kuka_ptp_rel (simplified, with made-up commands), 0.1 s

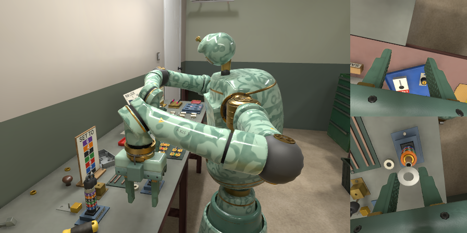R joints 115 -12 -97 82 -105 99 -13, 394 139 175, 0 0 -100, -97 26 0, 30. L joints 97 90 -75 111 139 -126 -38, 389 472 199, 0 -1 -100, -97 25 0, 50. Torso joints 266. Base. Camera 319 942 558, -2 -95 -30, -100 2 0

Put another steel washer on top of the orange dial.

R: PTP_REL {A1 -0.80, A2 -0.13, A3 -0.51, A4 -0.01, A5 -0.43, A6 -0.67, A7 0.39}
R: GRIP(25.1)
L: PTP_REL {A1 0.01, A2 -0.04, A3 0.01, A4 0.02, A5 0.02, A6 -0.04, A7 0.09}
